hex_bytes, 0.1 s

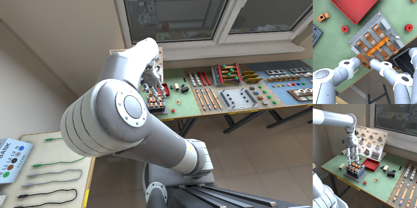R -41 528 456, 0 100 0, 78 0 -63, 19, tips 0 -21 176, 30 97 176, 0 20 178, -30 95 176. Base. Head -3 56. Camera 702, 0 83 56, 100 0 0

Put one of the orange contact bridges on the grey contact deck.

84888D8977FE7FA829F91800800800800800800800800800800800800800800800800800
